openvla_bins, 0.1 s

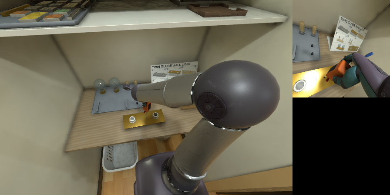R 10 38 706, -4 66 75, 52 -63 58, 35, tips 23 21 124, 22 72 125, 6 70 125, -10 43 56, -22 42 51. Base. Camera 1613, 0 -66 -75

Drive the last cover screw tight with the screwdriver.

128 128 128 128 128 128 55 127 128 128 128 128 128 128 128 128 128 128 128 128 128 128 128 128 128
